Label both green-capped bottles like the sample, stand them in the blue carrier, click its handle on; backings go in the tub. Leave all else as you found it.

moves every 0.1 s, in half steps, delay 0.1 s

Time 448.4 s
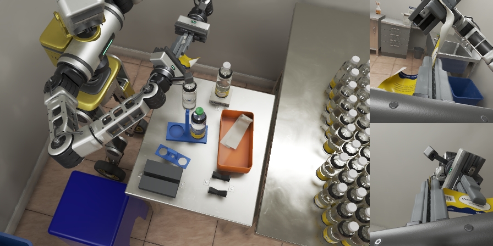C565 R500720427537500593550584480002e419738341 L499739426463500407407500537002e501748546

R498498500490500471500
R498498500484500462500
R498498502483500458500
R498498502483500458500
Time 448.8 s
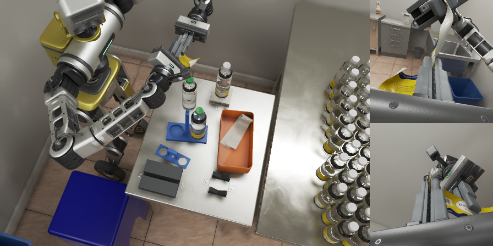C565 R500720427537500593571565472002e420740340 L499739426463500407407500537002e501748546

R498500502483500458500
R498500500482500458500
R498498500483500458500
R498498502484500460500
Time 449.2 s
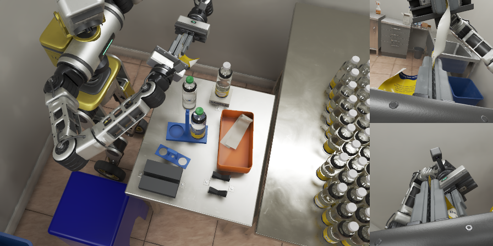C565 R500720427537500593587536465002e421743340 L499739426463500407407500537002e501748546

R498500502484500460500e502504500
R498500502484500460500
R498500500487500466500
R498500500490500475510
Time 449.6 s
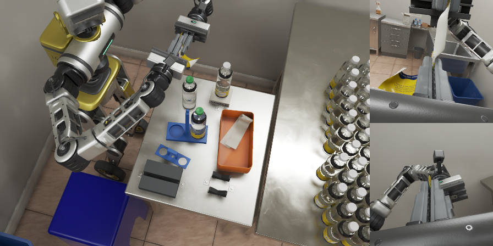C565 R499719427537500593592509463002e422744339 L499739426463500407407500537002e501748546

R500500500494500489500
R502498500
R504496499500500500500
R504496497
